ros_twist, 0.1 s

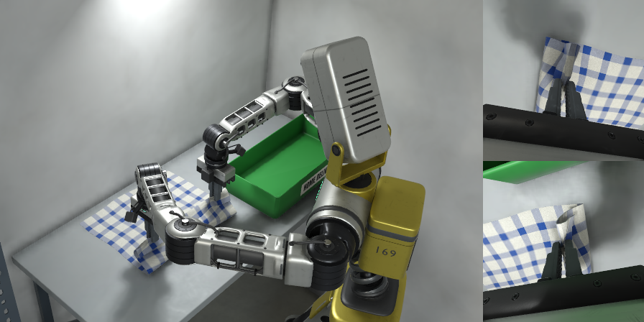R 439 -181 80, 0 0 -100, -92 38 0, 7. L 535 44 81, -1 0 -100, 92 -39 -1, 8. Base. Camera -32 1127 1262, 23 -76 -60, -94 -32 5

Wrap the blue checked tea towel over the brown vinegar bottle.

right_twist: {linear: {x: 0.067, y: -0.030, z: -0.082}, angular: {x: 0.00, y: 0.00, z: 0.00}}
right_gripper: {position: 0.005}
left_twist: {linear: {x: 0.067, y: -0.027, z: -0.086}, angular: {x: 0.00, y: 0.00, z: 0.00}}
left_gripper: {position: 0.006}
cmd_vel: {linear: {x: 0.000, y: 0.000}, angular: {z: 0.00}}
